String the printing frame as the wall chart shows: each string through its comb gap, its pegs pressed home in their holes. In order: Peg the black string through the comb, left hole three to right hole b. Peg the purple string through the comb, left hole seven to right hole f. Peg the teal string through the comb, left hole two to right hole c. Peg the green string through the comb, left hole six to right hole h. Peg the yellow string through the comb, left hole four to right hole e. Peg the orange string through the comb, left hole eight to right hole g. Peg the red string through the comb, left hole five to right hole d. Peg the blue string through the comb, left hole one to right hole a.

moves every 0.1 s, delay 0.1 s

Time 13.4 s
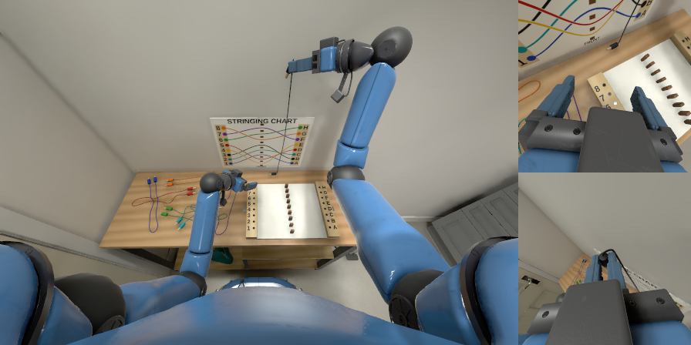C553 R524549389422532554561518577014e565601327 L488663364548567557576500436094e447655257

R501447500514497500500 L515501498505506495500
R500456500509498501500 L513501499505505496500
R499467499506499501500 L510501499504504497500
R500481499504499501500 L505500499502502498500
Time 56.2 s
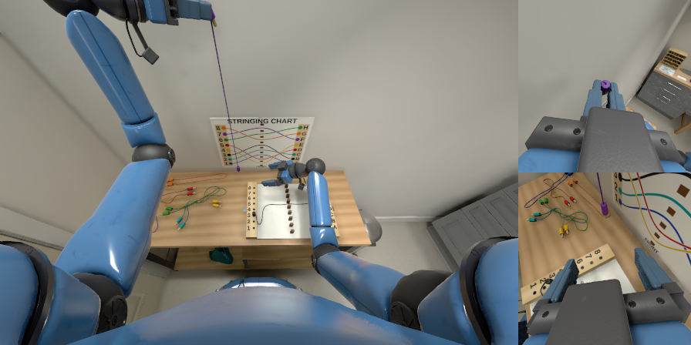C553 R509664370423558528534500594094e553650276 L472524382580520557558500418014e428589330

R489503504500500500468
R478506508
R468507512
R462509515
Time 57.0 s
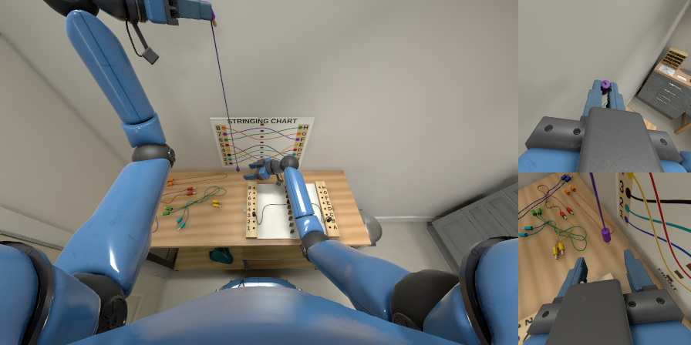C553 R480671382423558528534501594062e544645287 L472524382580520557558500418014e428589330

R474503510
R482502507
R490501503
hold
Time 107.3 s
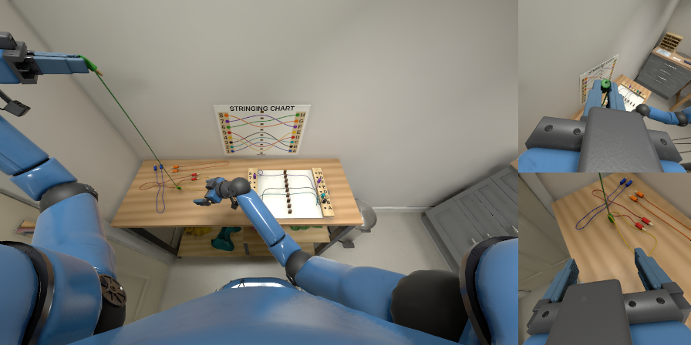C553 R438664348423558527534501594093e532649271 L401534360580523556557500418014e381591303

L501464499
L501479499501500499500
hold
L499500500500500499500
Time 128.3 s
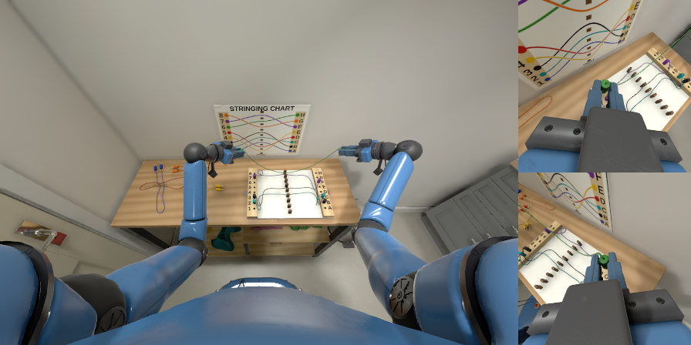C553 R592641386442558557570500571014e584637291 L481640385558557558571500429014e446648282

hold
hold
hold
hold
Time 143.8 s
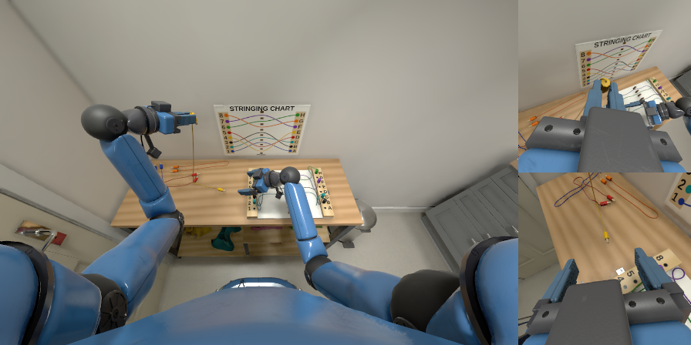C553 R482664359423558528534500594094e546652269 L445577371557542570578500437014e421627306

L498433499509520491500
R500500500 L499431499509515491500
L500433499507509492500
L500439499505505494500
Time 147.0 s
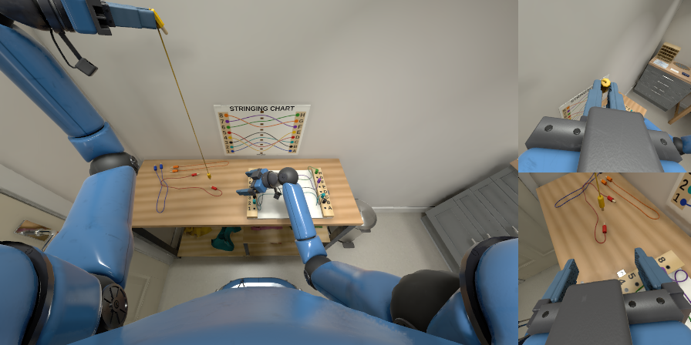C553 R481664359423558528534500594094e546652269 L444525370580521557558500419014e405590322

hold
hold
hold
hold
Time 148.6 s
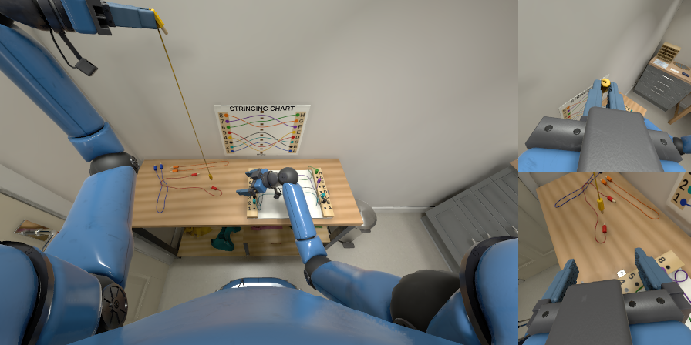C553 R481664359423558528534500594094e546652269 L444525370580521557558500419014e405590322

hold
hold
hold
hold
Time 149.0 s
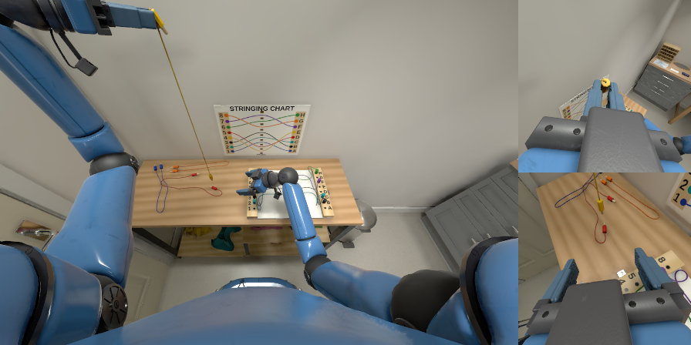C553 R481664359423558528534500594094e546652269 L444525370580521557558500419014e405590322

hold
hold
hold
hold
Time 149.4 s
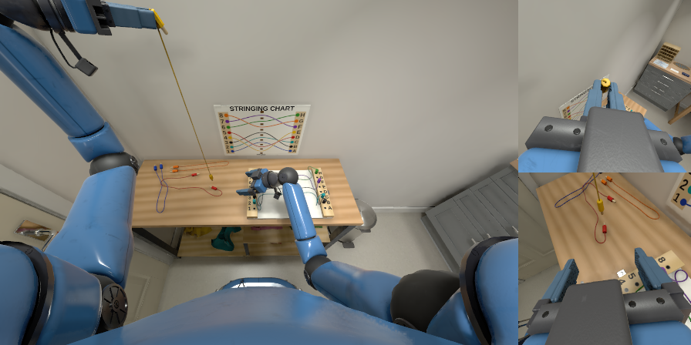C553 R481664359423558528534500594094e546652269 L444525370580521557558500419014e405590322

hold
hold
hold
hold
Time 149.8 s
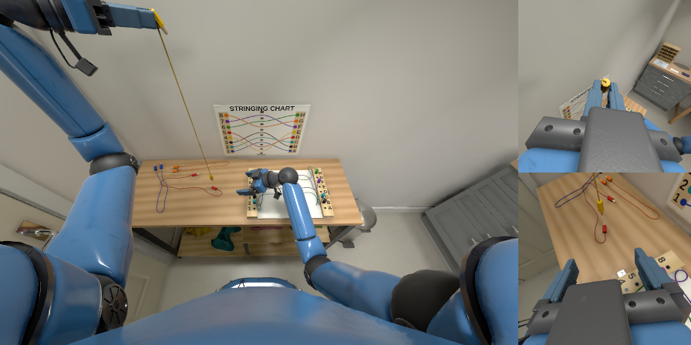C553 R481664359423558528534500594094e546652269 L444525370580521557558500419014e405590322

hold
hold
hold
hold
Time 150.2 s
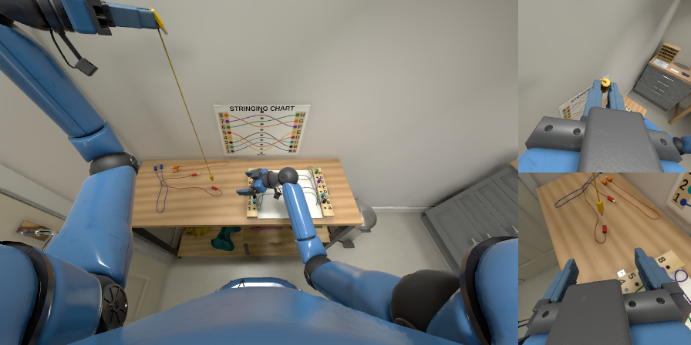C553 R481664359423558528534500594094e546652269 L444525370580521557558500419014e405590322

R489503504500500500468
R477506508
R466509511
R459510514500500501500
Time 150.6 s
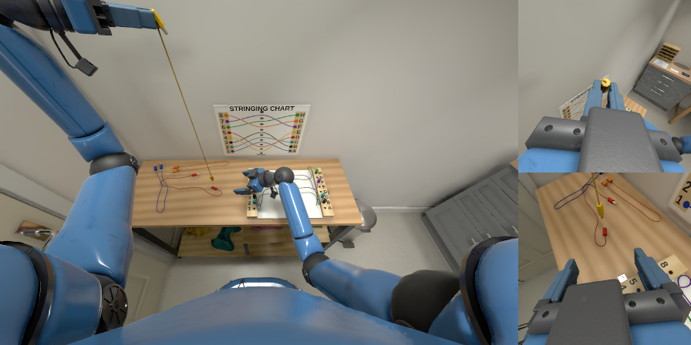C553 R472667363423558528534500594071e543651273 L444525370580521557558500419014e405590322

R456511515
R455511515
R459509514
R465506512
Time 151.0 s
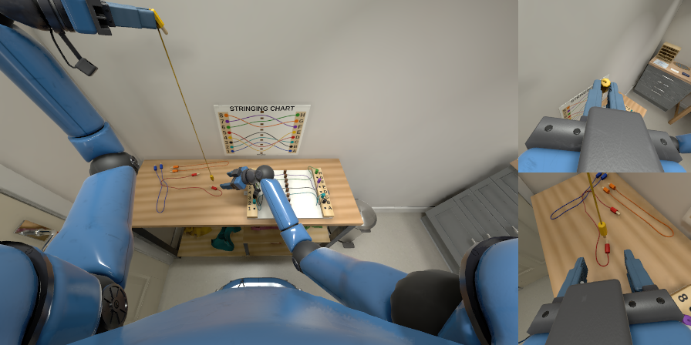C553 R453672369423557527534501594062e534645282 L444525370579521557558500419014e405590322

R473504509
R480503507
R490501504
R497499501
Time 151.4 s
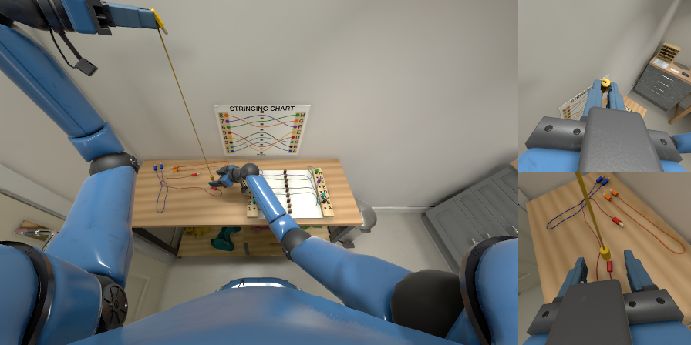C553 R444674372423557527534501594062e529641287 L444525370580521557558500419014e405590322

L501500499
hold
R500500500501500500460
R498500501501500500460
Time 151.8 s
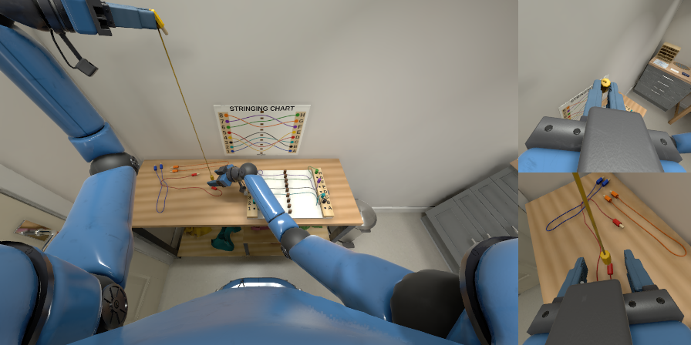C553 R443673373423557528534500594062e528642287 L444525370580521557558500419014e405591322

R497500502500500499460
R498499502
R499499501500500500460
R500500500500500500466
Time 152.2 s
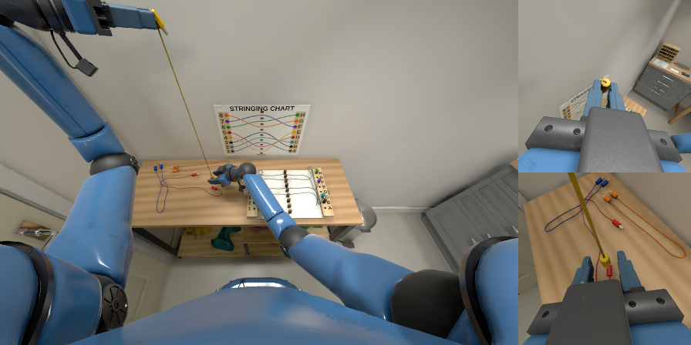C553 R443673373423557528534500594022e528641288 L444525370580521557558500419014e405590322

hold
hold
hold
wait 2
R509490496500502500500 L502510496
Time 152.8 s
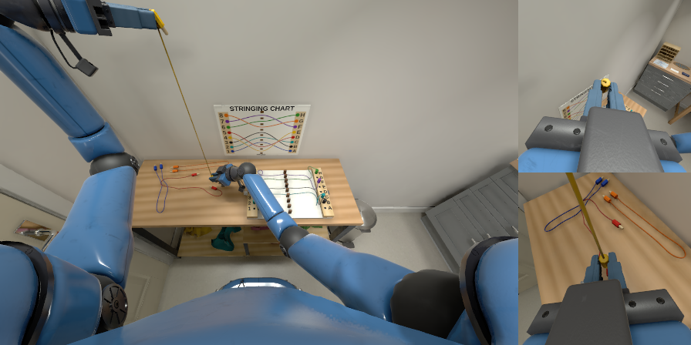C553 R443674373423558528534500594014e528641288 L444525370580521557558500419014e405590322

R519479492500504500500 L505521492499500502500
R530471487500506501500 L508530488498501503500
R538467484500507501500 L510537484497501504500
R545467482500507500500 L512540482496500505500
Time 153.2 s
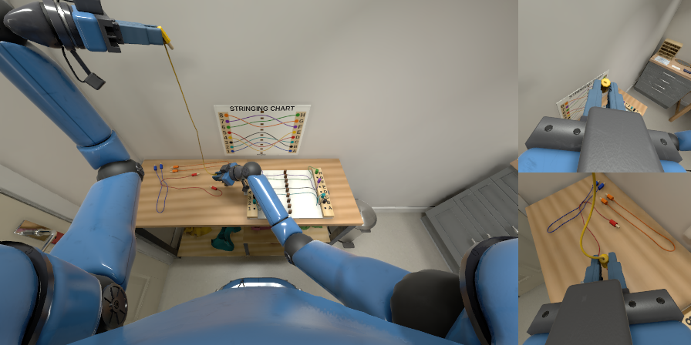C553 R455662368426557535542500591014e535647279 L447538365579525556558500418014e408601319

R549467481500508500500 L513542482496500505500
R552470480500509500500 L513543482497501504500
R554473481499509500500 L513542482498501503500
R556476481499508500500 L513541482498500503500
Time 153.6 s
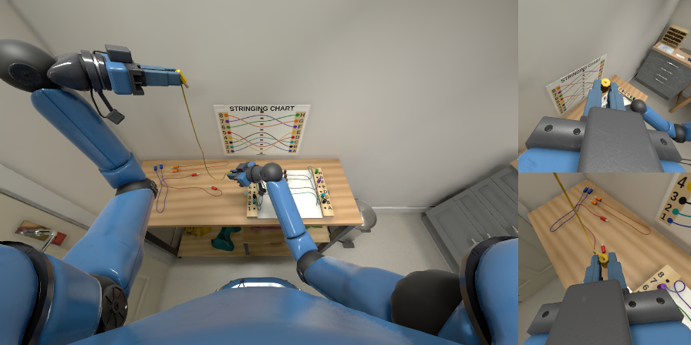C553 R475650361430557543552500585014e544652268 L452554358577532555558500418014e414616312

R557479482500508500500 L513541482498500502500
R558482483500508500500 L514542483498501502500
R560484483500508500500 L515543484
R561487484500508500500 L515542485499500502500
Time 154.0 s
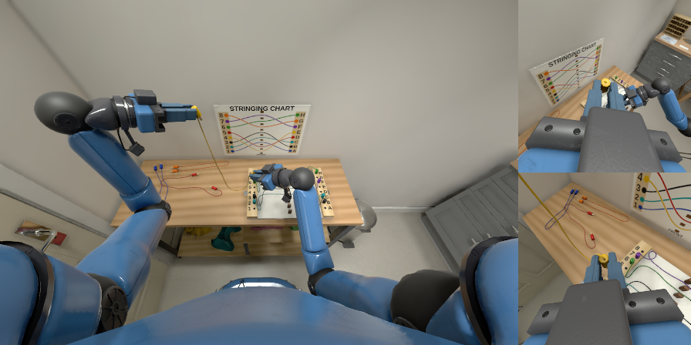C553 R504640352437557552564500577014e551655258 L459576350576536554558500418014e422632300

R561490486500508500500 L515542486498500503500
R562492487500507500500 L515544487497500504500
R563494488500507499500 L515545489497500504500
R564497490499507499500 L515546492496500504500
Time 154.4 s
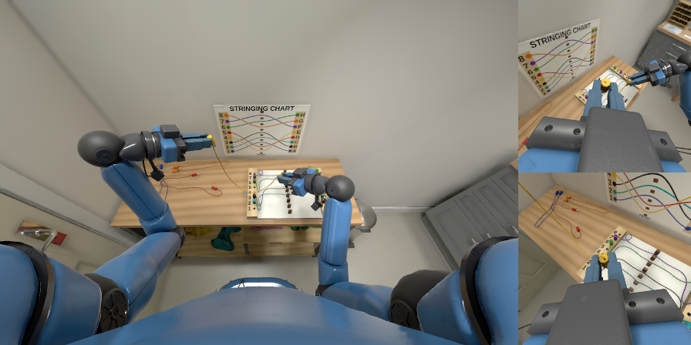C553 R528636346442557558571500570014e554656251 L465593345575540553558500418014e432645285

R564499492499507500500 L515547493495500505500
R564501494500506500500 L515546493494501507500
R565503495500506500500 L516545494495500508500
R565505496500505500500 L516544495497500506500
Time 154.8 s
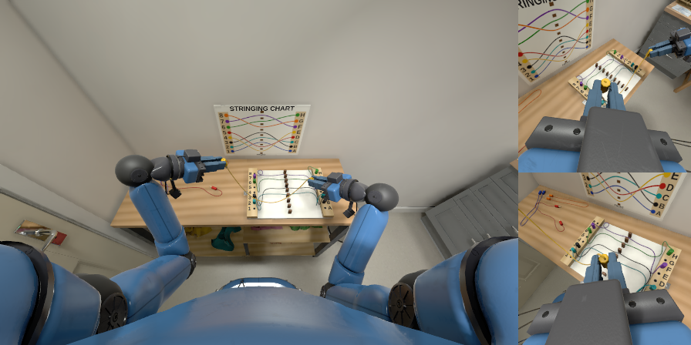C553 R560636342449557564578500562014e558655253 L473616341570552549557499418014e440652269

R562507498500504499500 L515543496498500504500
R556507499500504499500 L513540497498500503500
R548506500 L511535498
R539505500 L508528499
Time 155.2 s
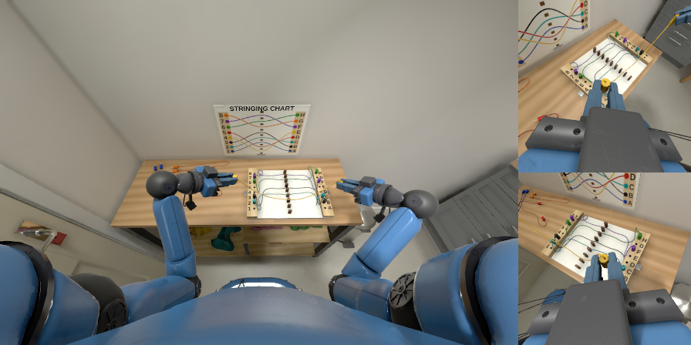C553 R581639341452557567581500558014e566654257 L478632340568556547557500418014e444655254

R529504500500501500500 L505521499
R515502500 L503512500500500501500
hold
R501500499
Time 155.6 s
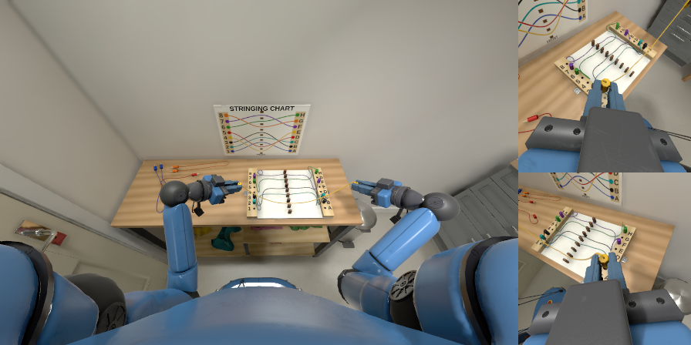C553 R592640341452557567582500558014e570653259 L481640340567557547557500418014e445656249

hold
R500500500
hold
hold
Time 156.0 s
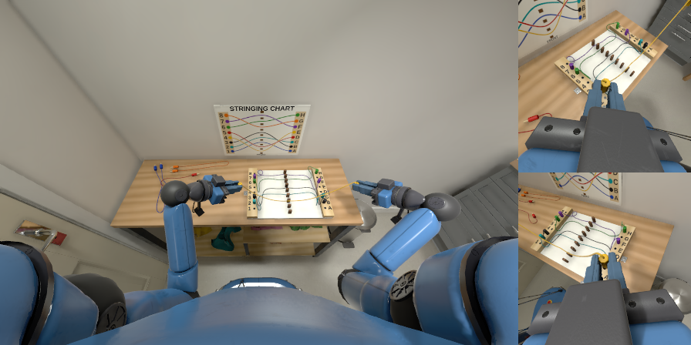C553 R592641341453557567582500558014e570653259 L481640340567557547557500418014e445656249

R500500501
hold
hold
hold
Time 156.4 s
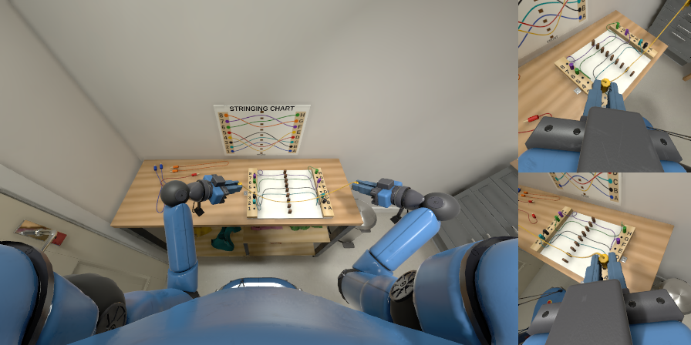C553 R592641341452557567582500558014e570653259 L481640340567557547557500418014e445656249

hold
hold
hold
hold
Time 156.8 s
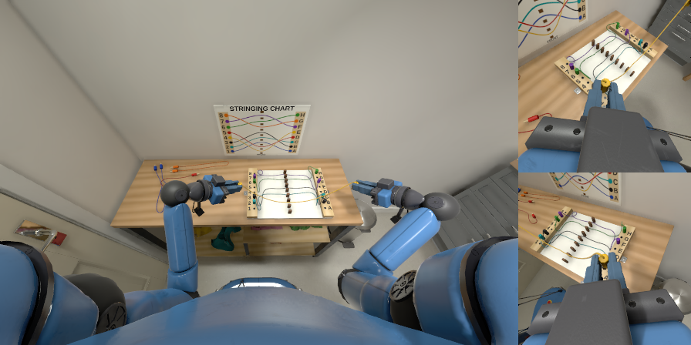C553 R592641341453557567582500558014e570653259 L481640340567557547557500418014e445656249

hold
hold
hold
hold
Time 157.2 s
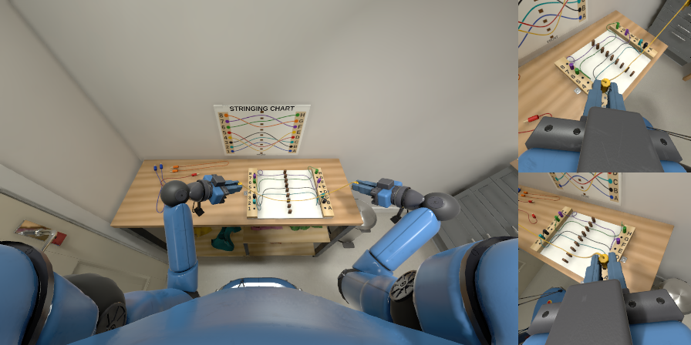C553 R592641341453557567582500558014e570653259 L481640340567557547557500418014e445656249

hold
hold
hold
hold
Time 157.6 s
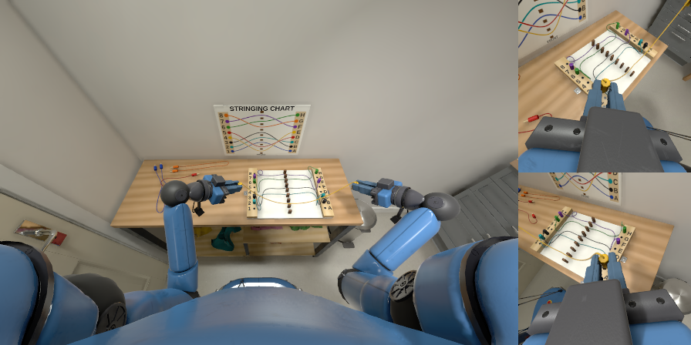C553 R592641341453557567582500558014e570653259 L481640340567557547557500418014e445656249

R497511499500503500500 L502511498
R494523497500506500500 L505524497
R489531496500507500500 L510532495499501499500
R483534495500506499500 L515534494499502499500
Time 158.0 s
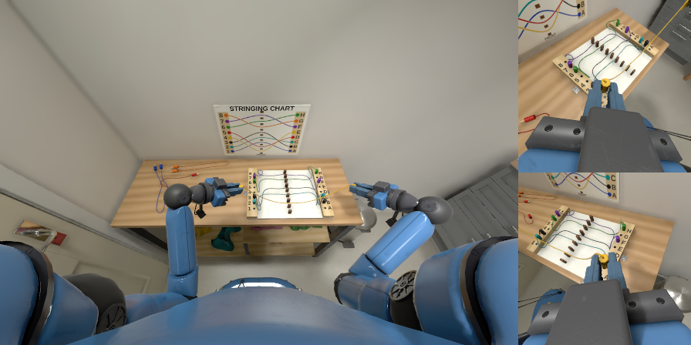C553 R589650340457557570586500552014e562655252 L483649339568557546556500417014e445656243

R473531498500501499500 L525531497500504500500
R465525502500494500500 L535526501500505500500
R461522507500488500500 L540522507500507500500
R460520513500485500500 L540519512500508500500
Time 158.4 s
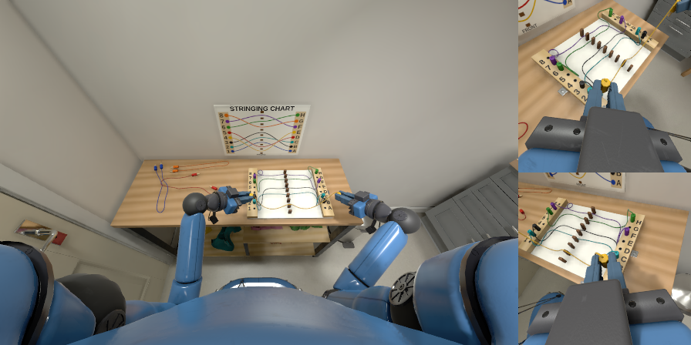C553 R577661341455557568583500556014e554656245 L495661339571557542551499414014e445656242

R466521520500483500500 L534520517500509500500
R474523526500481500500 L526523521500510500500
R484524532499480500500 L516523525500511500500
R493522536499480500500 L506521529501511500500
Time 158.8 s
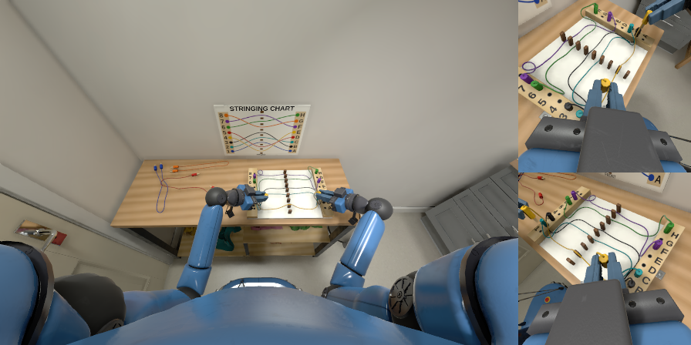C553 R563672352436558551562500578014e560655256 L509672348577557529536499407014e447655255

R503517537500481500500 L497516530500511500500
R510511535500482500500 L489511527500510500500
R519504529500483500500 L480505523500509500500
R526500523500485499500 L473501518500508500500
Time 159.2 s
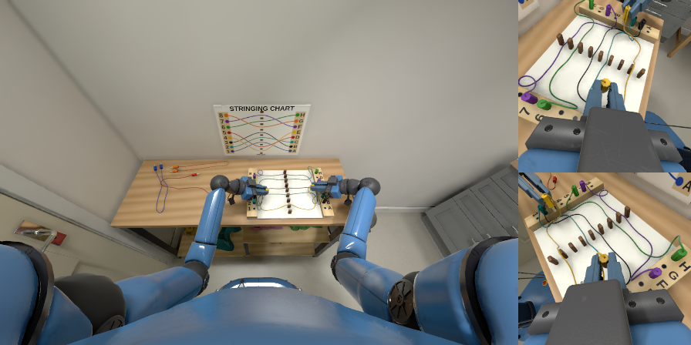C553 R565678365425557533540500592014e572646279 L506677358580557518523500403014e448652270

R529500514500490499500 L470501511500505501500
R528503507500494499500 L472504505500503501500
R519509502500496500500 L482509502500502500500
R509512500 L492513500
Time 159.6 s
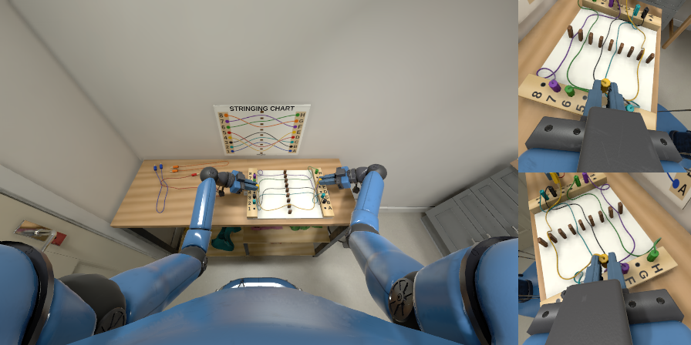C553 R578680371421557521525500597014e583637292 L494680363581557512515499401014e445650277

R503509499 L497509500
hold
hold
hold
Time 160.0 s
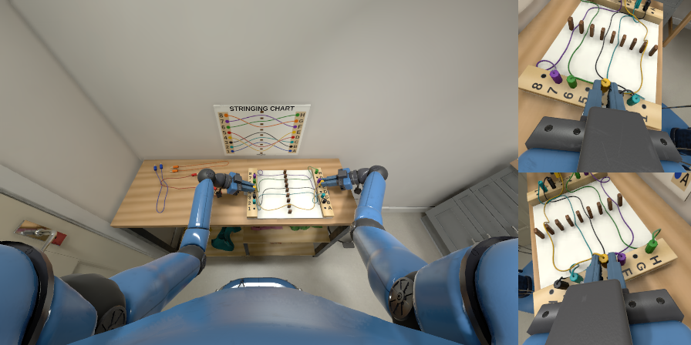C553 R579682371421557521526500597014e583636292 L493682363581557512515499401014e445650276

hold
R499500500
R499502500 L500502500501500501500
R499504500 L500504500
R500505500 L501505500
